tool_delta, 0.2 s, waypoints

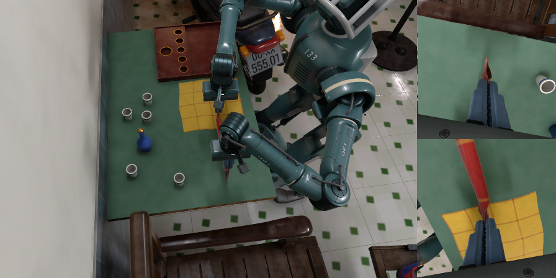R 44 908 664, -2 100 0, -99 -2 -10, 2. L 71 907 450, -1 100 -1, -99 -1 -11, 2. Base. Camera 1067, 1 86 51, 100 -1 0

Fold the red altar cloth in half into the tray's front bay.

R451508489498500499499 L451507488497500500501 B500500500
